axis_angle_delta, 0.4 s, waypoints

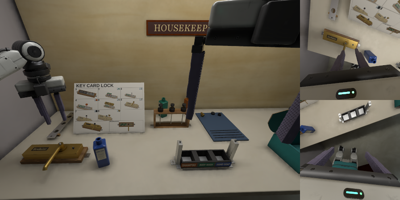R 374 -12 392, 0 0 -100, 0 -100 0, 128. L 374 565 219, 0 0 -100, 81 -58 0, 42. Base. Camera 153 39 522, 80 38 -45, 43 -90 0

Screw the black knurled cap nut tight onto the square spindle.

left position: 0.0 0.0 -0.1; rotation: -0.02 0.02 -1.00 0.1
base: 2.0 0.0 -3.2
